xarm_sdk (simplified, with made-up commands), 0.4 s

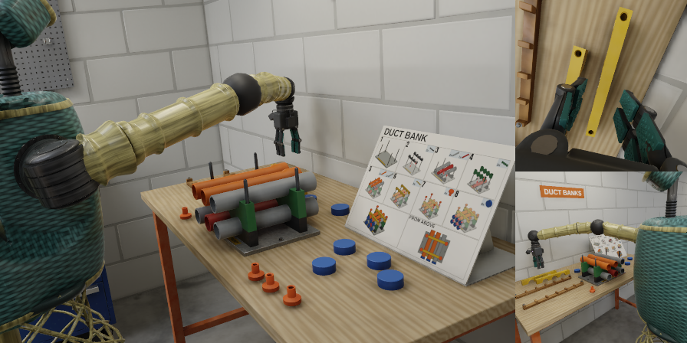R 970 86 118, -1 1 -100, 98 -22 -1, 52. Base. Camera -202 -1313 526, 57 78 -25, 79 -61 -10
arm.set_servo_cartesian([969.6, 86.4, 117.9, -179.4, -0.3, 77.5])
arm.set_gripper_position(397)
base.move(0.0, 0.0, 0.0)

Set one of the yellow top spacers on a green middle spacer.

arm.set_servo_cartesian([975.8, 89.5, 108.3, -180.1, -0.2, 79.2])
base.move(0.1, 0.0, 0.0)
